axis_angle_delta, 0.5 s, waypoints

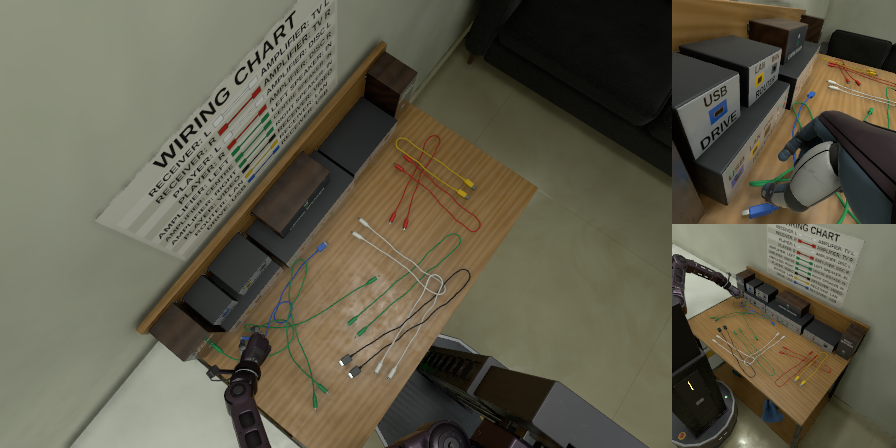R 173 -648 84, 0 -50 -87, -100 0 0, 17, tips 13 19 104, 13 60 105, 5 37 62, -8 34 55, -18 33 50. Base. Camera 12 -469 1240, -19 -15 -97, -61 79 0

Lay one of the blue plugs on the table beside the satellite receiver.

position: -0.2 1.2 -1.0; rotation: -0.02 -0.01 1.00 3.1; gripper: 0.9; thumb: 0.0 0.5 0.0; index: 0.0 -0.5 0.0; middle: 0.0 0.0 0.0; ring: 0.0 0.0 0.0; little: 0.0 0.0 -0.1
base: 0.0 -0.1 0.0
